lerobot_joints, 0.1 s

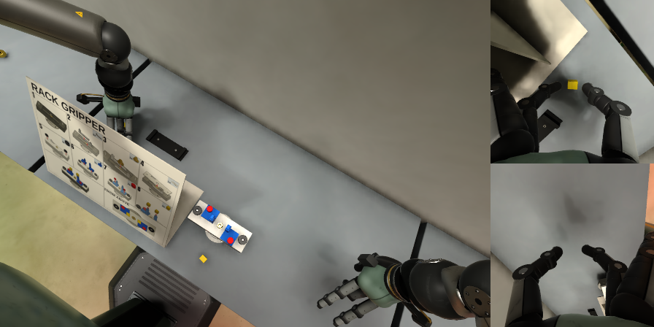R joints 115 77 -125 119 -79 0 -35, 403 -418 1003, -1 0 -100, -96 27 1, 30, tips 0 -25 145, 23 103 129, 0 23 147, -23 103 129. L joints 96 43 -130 99 -69 0 4, 453 349 888, -16 21 -97, 77 63 1, 32, tips 0 25 145, 23 -103 129, 0 -24 147, -23 -102 129. Torso joints 828. Base. Camera 274 -121 1582, 37 10 -93, 51 -85 11
{"right_j1.pos": 115.3, "right_j2.pos": 77.4, "right_j3.pos": -124.7, "right_j4.pos": 118.8, "right_j5.pos": -78.8, "right_j6.pos": 0.1, "right_j7.pos": -34.6, "right_grip.pos": 24, "right_thumb_x.pos": 0.0, "right_thumb_y.pos": -24.7, "right_thumb_z.pos": 144.6, "right_index_x.pos": 23.0, "right_index_y.pos": 103.0, "right_index_z.pos": 128.9, "right_middle_x.pos": 0.0, "right_middle_y.pos": 22.9, "right_middle_z.pos": 146.7, "right_ring_x.pos": -23.0, "right_ring_y.pos": 102.7, "right_ring_z.pos": 129.1, "left_j1.pos": 96.3, "left_j2.pos": 42.8, "left_j3.pos": -129.6, "left_j4.pos": 99.0, "left_j5.pos": -69.3, "left_j6.pos": -0.3, "left_j7.pos": 3.9, "left_grip.pos": 25, "left_thumb_x.pos": 0.0, "left_thumb_y.pos": 25.2, "left_thumb_z.pos": 145.2, "left_index_x.pos": 23.0, "left_index_y.pos": -102.7, "left_index_z.pos": 129.1, "left_middle_x.pos": 0.0, "left_middle_y.pos": -24.3, "left_middle_z.pos": 146.7, "left_ring_x.pos": -23.0, "left_ring_y.pos": -102.3, "left_ring_z.pos": 129.4, "t1.pos": 828.4, "forward.pos": 0.0, "left.pos": 0.0, "turn_left.pos": 0.0}

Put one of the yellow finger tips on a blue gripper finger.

{"right_j1.pos": 115.3, "right_j2.pos": 77.4, "right_j3.pos": -124.7, "right_j4.pos": 118.8, "right_j5.pos": -78.8, "right_j6.pos": 0.1, "right_j7.pos": -34.6, "right_grip.pos": 24, "right_thumb_x.pos": 0.0, "right_thumb_y.pos": -24.6, "right_thumb_z.pos": 144.6, "right_index_x.pos": 23.0, "right_index_y.pos": 103.0, "right_index_z.pos": 129.1, "right_middle_x.pos": 0.0, "right_middle_y.pos": 23.3, "right_middle_z.pos": 146.7, "right_ring_x.pos": -23.0, "right_ring_y.pos": 102.7, "right_ring_z.pos": 129.3, "left_j1.pos": 94.7, "left_j2.pos": 42.4, "left_j3.pos": -129.6, "left_j4.pos": 97.5, "left_j5.pos": -68.0, "left_j6.pos": -0.6, "left_j7.pos": 3.5, "left_grip.pos": 17, "left_thumb_x.pos": 0.0, "left_thumb_y.pos": 19.1, "left_thumb_z.pos": 145.2, "left_index_x.pos": 23.0, "left_index_y.pos": -102.7, "left_index_z.pos": 129.3, "left_middle_x.pos": 0.0, "left_middle_y.pos": -19.3, "left_middle_z.pos": 146.7, "left_ring_x.pos": -23.0, "left_ring_y.pos": -102.9, "left_ring_z.pos": 129.5, "t1.pos": 828.4, "forward.pos": -0.1, "left.pos": 0.2, "turn_left.pos": 0.0}
